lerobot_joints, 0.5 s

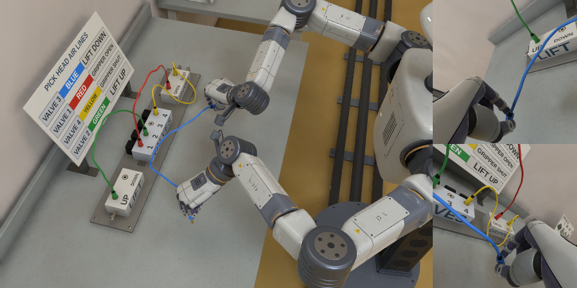R joints 103 17 -110 95 54 -102 111, 615 -116 111, 16 -29 -94, 77 -56 30, 2, tips 15 35 125, 16 60 125, 7 45 63, -10 43 56, -22 42 51. L joints 100 44 -103 102 51 -86 84, 623 261 111, 5 18 -98, -90 -43 -12, 2, tips 16 -35 125, 16 -59 127, 7 -45 64, -10 -43 56, -22 -41 51. Torso joints 587. Base. Camera 480 794 1099, 8 -61 -79, -99 -13 -1
{"right_j1.pos": 102.9, "right_j2.pos": 16.5, "right_j3.pos": -110.0, "right_j4.pos": 95.2, "right_j5.pos": 53.8, "right_j6.pos": -102.2, "right_j7.pos": 111.0, "right_grip.pos": 2, "right_thumb_x.pos": 14.6, "right_thumb_y.pos": 35.3, "right_thumb_z.pos": 124.6, "right_index_x.pos": 15.6, "right_index_y.pos": 59.5, "right_index_z.pos": 125.3, "right_middle_x.pos": 6.6, "right_middle_y.pos": 45.2, "right_middle_z.pos": 62.9, "right_ring_x.pos": -10.1, "right_ring_y.pos": 42.6, "right_ring_z.pos": 56.4, "right_little_x.pos": -21.9, "right_little_y.pos": 42.0, "right_little_z.pos": 51.2, "left_j1.pos": 100.3, "left_j2.pos": 44.3, "left_j3.pos": -103.0, "left_j4.pos": 102.3, "left_j5.pos": 51.3, "left_j6.pos": -86.3, "left_j7.pos": 84.4, "left_grip.pos": 2, "left_thumb_x.pos": 15.6, "left_thumb_y.pos": -34.9, "left_thumb_z.pos": 124.8, "left_index_x.pos": 16.1, "left_index_y.pos": -58.9, "left_index_z.pos": 126.6, "left_middle_x.pos": 6.6, "left_middle_y.pos": -45.0, "left_middle_z.pos": 63.6, "left_ring_x.pos": -10.0, "left_ring_y.pos": -42.6, "left_ring_z.pos": 56.3, "left_little_x.pos": -21.9, "left_little_y.pos": -41.4, "left_little_z.pos": 50.9, "t1.pos": 587.4, "forward.pos": 0.0, "left.pos": 0.0, "turn_left.pos": 0.0}

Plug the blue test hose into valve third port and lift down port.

{"right_j1.pos": 98.9, "right_j2.pos": 14.9, "right_j3.pos": -104.8, "right_j4.pos": 85.3, "right_j5.pos": 49.1, "right_j6.pos": -98.8, "right_j7.pos": 125.4, "right_grip.pos": 0, "right_thumb_x.pos": 15.6, "right_thumb_y.pos": 43.8, "right_thumb_z.pos": 122.3, "right_index_x.pos": 16.8, "right_index_y.pos": 51.6, "right_index_z.pos": 122.7, "right_middle_x.pos": 6.6, "right_middle_y.pos": 45.2, "right_middle_z.pos": 62.9, "right_ring_x.pos": -10.6, "right_ring_y.pos": 42.1, "right_ring_z.pos": 55.8, "right_little_x.pos": -21.4, "right_little_y.pos": 41.3, "right_little_z.pos": 51.4, "left_j1.pos": 95.8, "left_j2.pos": 40.5, "left_j3.pos": -96.4, "left_j4.pos": 91.8, "left_j5.pos": 51.2, "left_j6.pos": -76.3, "left_j7.pos": 95.7, "left_grip.pos": 0, "left_thumb_x.pos": 16.7, "left_thumb_y.pos": -47.3, "left_thumb_z.pos": 120.4, "left_index_x.pos": 17.5, "left_index_y.pos": -46.0, "left_index_z.pos": 122.3, "left_middle_x.pos": 6.6, "left_middle_y.pos": -45.1, "left_middle_z.pos": 62.6, "left_ring_x.pos": -10.2, "left_ring_y.pos": -43.5, "left_ring_z.pos": 55.5, "left_little_x.pos": -21.5, "left_little_y.pos": -41.5, "left_little_z.pos": 50.8, "t1.pos": 587.4, "forward.pos": 0.0, "left.pos": -0.1, "turn_left.pos": 0.0}
